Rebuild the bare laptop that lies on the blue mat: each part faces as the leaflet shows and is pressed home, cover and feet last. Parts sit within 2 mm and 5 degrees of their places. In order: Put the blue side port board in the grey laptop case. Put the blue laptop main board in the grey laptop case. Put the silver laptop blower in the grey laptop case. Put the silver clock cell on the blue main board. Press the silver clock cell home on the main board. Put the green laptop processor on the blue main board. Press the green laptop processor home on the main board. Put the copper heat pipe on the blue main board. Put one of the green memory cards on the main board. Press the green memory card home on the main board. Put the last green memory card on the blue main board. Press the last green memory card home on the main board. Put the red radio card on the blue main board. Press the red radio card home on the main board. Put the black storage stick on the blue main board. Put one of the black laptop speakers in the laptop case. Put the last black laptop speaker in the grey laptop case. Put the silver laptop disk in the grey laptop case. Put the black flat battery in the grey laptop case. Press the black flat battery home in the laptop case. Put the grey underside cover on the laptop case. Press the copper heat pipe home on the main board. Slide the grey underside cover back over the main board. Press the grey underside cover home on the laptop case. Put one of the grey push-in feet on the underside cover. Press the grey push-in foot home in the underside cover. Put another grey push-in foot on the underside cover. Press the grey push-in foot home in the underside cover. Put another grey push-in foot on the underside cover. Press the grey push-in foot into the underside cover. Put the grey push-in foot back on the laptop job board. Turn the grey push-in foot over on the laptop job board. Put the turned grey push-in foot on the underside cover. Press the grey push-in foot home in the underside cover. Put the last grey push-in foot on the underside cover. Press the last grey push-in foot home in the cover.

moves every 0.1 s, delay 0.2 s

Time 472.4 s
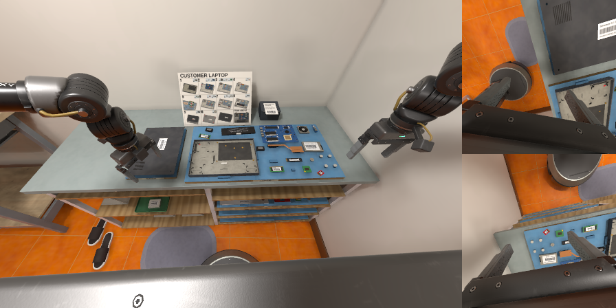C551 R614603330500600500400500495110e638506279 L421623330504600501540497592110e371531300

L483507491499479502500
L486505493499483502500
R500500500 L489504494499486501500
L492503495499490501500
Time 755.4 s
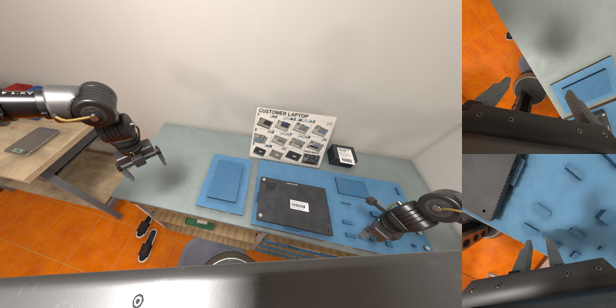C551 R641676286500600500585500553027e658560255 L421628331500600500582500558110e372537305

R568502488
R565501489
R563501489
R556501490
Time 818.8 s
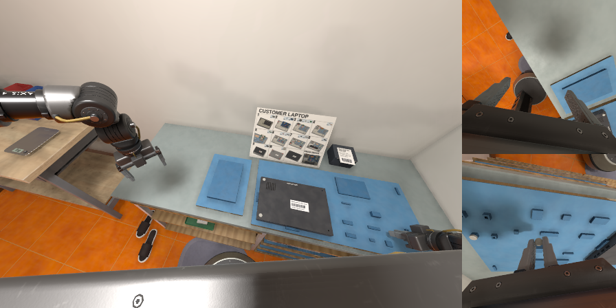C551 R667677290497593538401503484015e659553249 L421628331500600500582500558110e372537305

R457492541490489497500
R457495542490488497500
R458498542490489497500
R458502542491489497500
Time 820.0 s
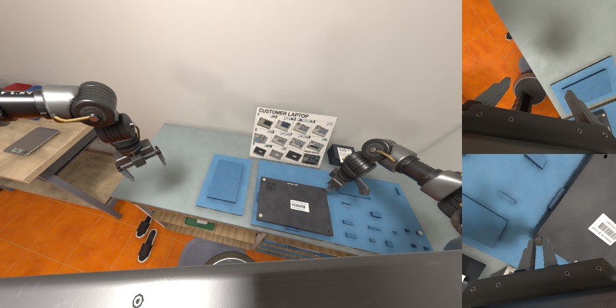C551 R618674336499600501418500442015e643589282 L421628331500600500582500558110e372537304

R500507501500500501500
hold
hold
hold
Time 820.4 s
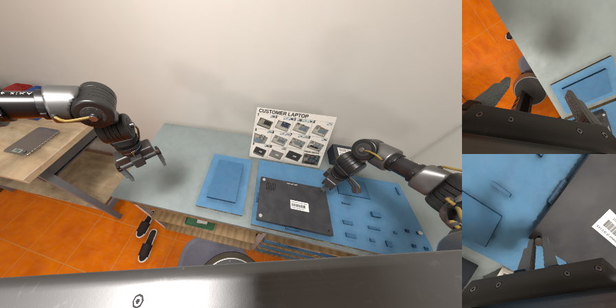C551 R617678338500600500419500441015e639589288 L421628331500600500582500558110e372537305

hold
hold
R501502501
hold
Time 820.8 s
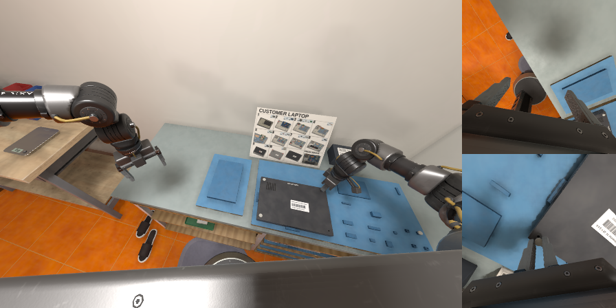C551 R617679338500600500419500441015e639589288 L421628331500600500582500558110e372537305

R501502501
hold
hold
hold
R500506501
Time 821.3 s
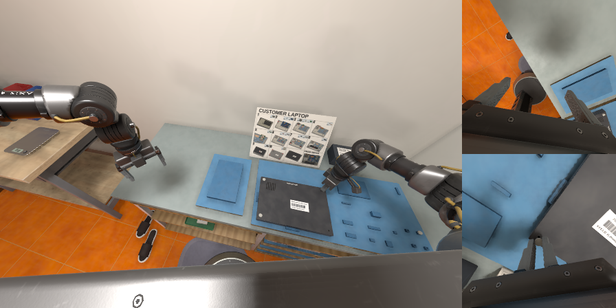C551 R617679338500600500419500441015e639589288 L421628331500600500582500558110e372537305

R500509501
R500511501
R500511501
R500510501
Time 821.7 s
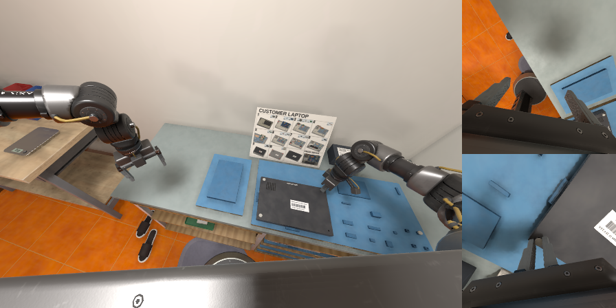C551 R617681338500600500419500441015e639590288 L421628331500600500582500558110e372537305

R500508501500500499510
R500504502500500500506
hold
hold
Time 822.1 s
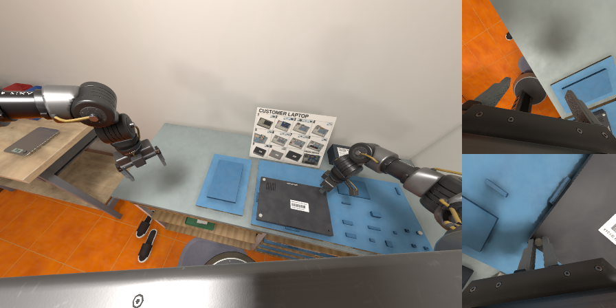C551 R617683338500600500419500441015e638591288 L421628331500600500582500558110e372537305

hold
R500498501
R500494501
R500494501
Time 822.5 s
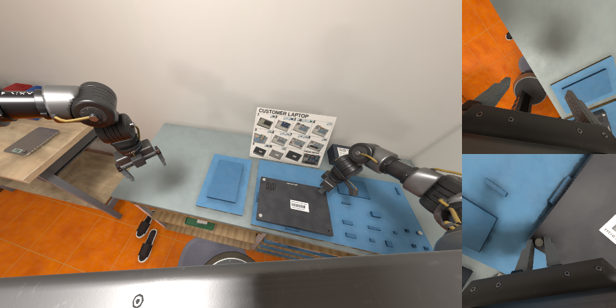C551 R617684338500600500419500441021e638592288 L421628331500600500582500558110e372537305

R501496500
hold
hold
hold
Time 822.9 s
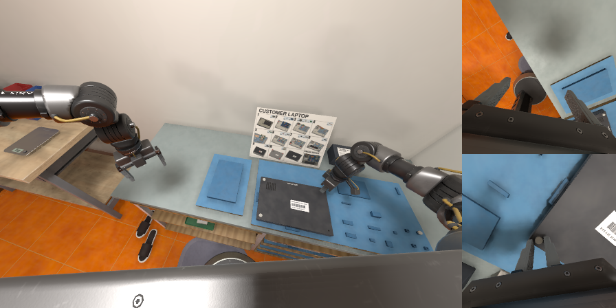C551 R617681337500600500419500441021e639590288 L421628331500600500582500558110e372537305

R500502501500500500479
hold
hold
hold
hold
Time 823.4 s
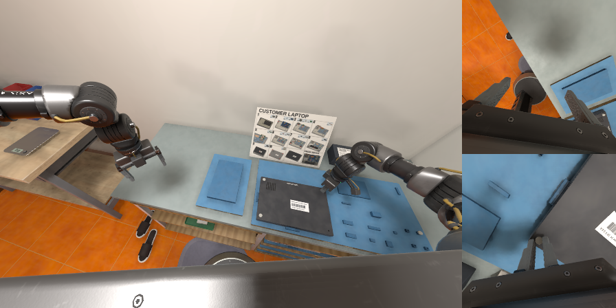C551 R617681337500600500419500441008e639590288 L421628331500600500582500558110e372537305

hold
R500503502
R500506502
R500509501
R500510501
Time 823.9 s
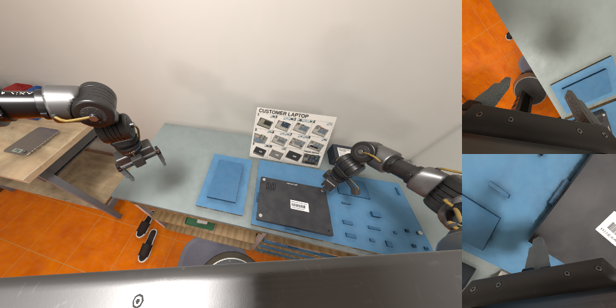C551 R617681337500600500419500441000e639590288 L421628331500600500582500558110e372537305

R500510501
R500513501
R500514501499500500500
hold
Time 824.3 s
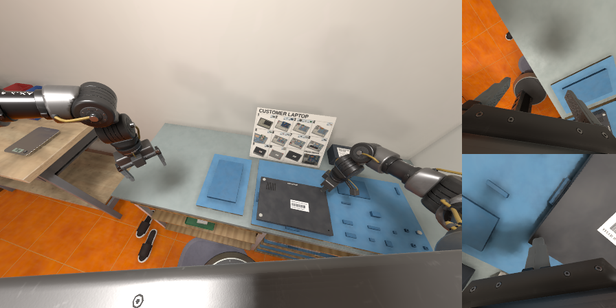C551 R618683338500600501419501441000e639591289 L421628331501600500582499558110e372537306

hold
R500508501
R501502501
R504492499499498500500
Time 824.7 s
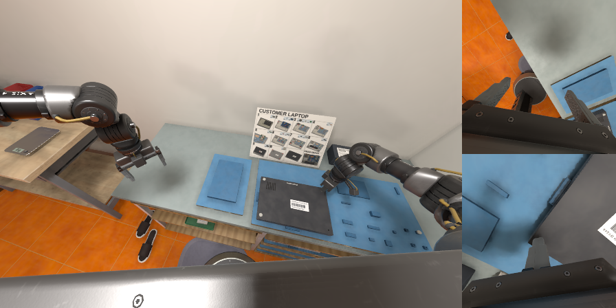C551 R618683339500600501419501442000e639592290 L421628332501600500582499558110e373537306

R508483497500497500510
R514483493500495500506
R519490489500493500508
R526497485500490500500
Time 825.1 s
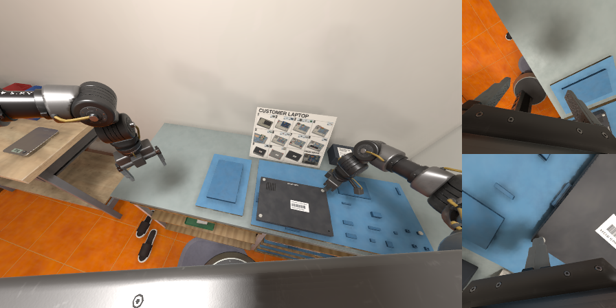C551 R619678336500600500421500439000e640589286 L421628331500600500582500558110e372537304

R532500484500489500509
R540502482500488500500
R545503479499489500504
R551502474500489500500
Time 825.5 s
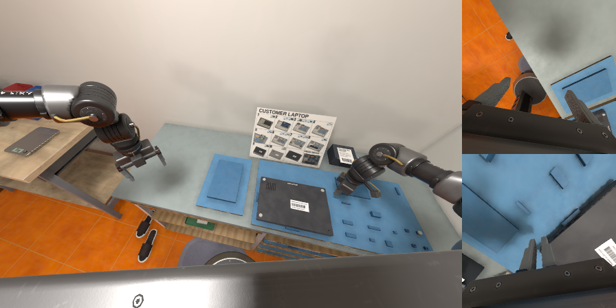C551 R631676330500600500430500429011e645584281 L421628331500600500582500558110e372537305

R556501470500488500505
R560501469500488500500
R563501468500488500504
R563502468500488500500
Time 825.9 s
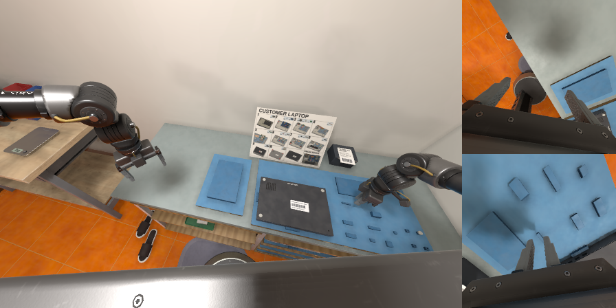C551 R651676319500600500442500418020e652577270 L421628331500600500582500558110e372537305

R562502469500489500500
R561502470500489500500
R557501471500488499500
R551501474500488499500
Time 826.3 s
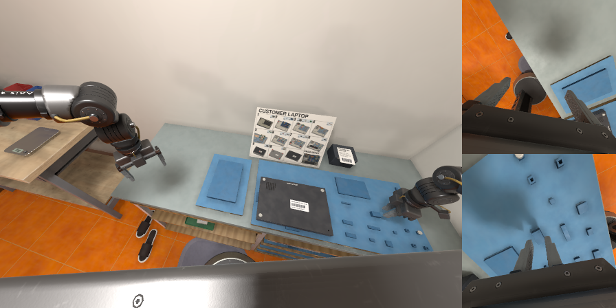C551 R676677306499600500456500410024e655572263 L421628331500600500582500558110e372537305

R546501477500489499503
R540502481500491500500
R534504484499492500500e490515517
R527506487499495500500e487520522
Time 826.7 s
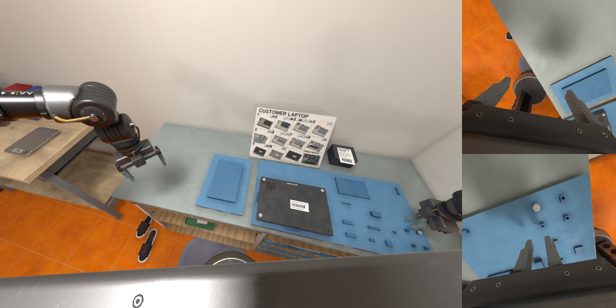C551 R696676295500600500471500404025e654574264 L421628331500600500582500558110e372537305

R522506491500497499500e485524521
R516507495e488522513
R511507498500499499500e493515504
R506508499
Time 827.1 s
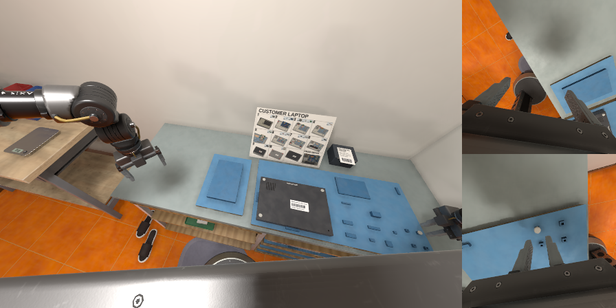C551 R706678289500600500477500403027e649583273 L421628331500600500582500558110e372537305

R504508500
R502508502
R501507502
hold
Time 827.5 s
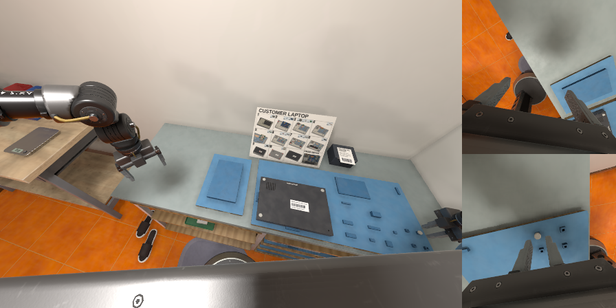C551 R708680289500600500478500402027e647587275 L421628331500600500582500558110e372537305

R502503502
hold
hold
R501502501
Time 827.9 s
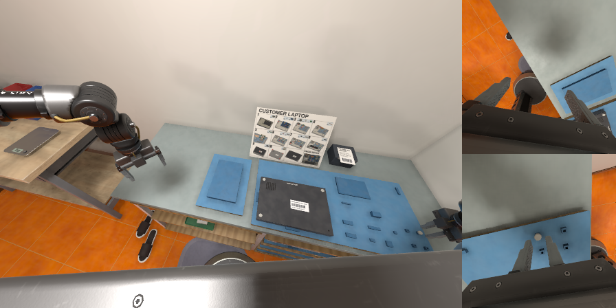C551 R708681289500600500478500402027e646589275 L421628331500600500582500558110e372537305

hold
hold
hold
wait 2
R502501502
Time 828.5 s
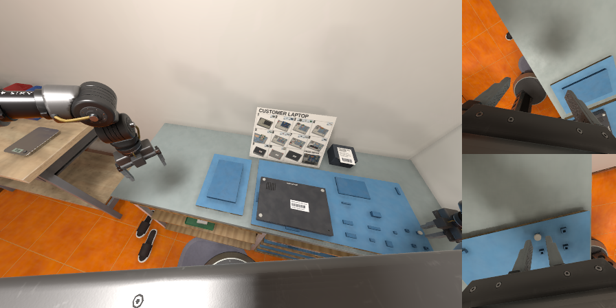C551 R708681289500600500478500402027e646589275 L421628331500600500582500558110e372537305

hold
hold
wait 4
R502508502499500500497
R503515503500500500495
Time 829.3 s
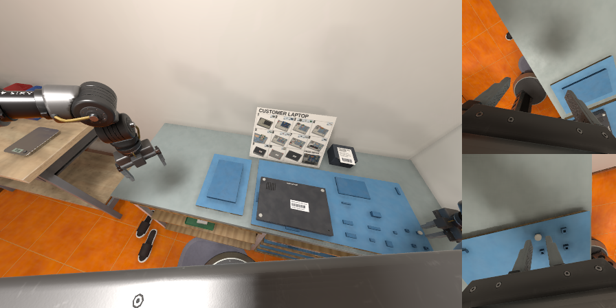C551 R708681289500600500478500402027e646589275 L421628331500600500582500558110e372537305

R502518504500500500500
R502515502
R501510502
R501505501500500500500
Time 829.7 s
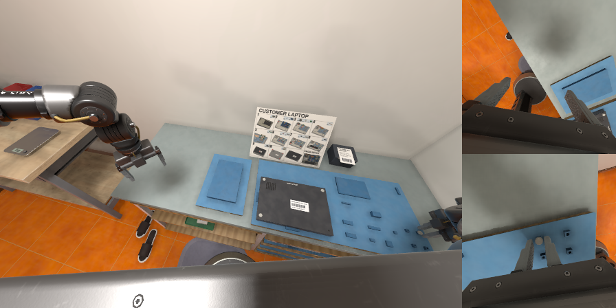C551 R708685289500600500478500402022e644593274 L421628331500600500582500558110e372537305

hold
R501501501500500500496
R502502502
hold
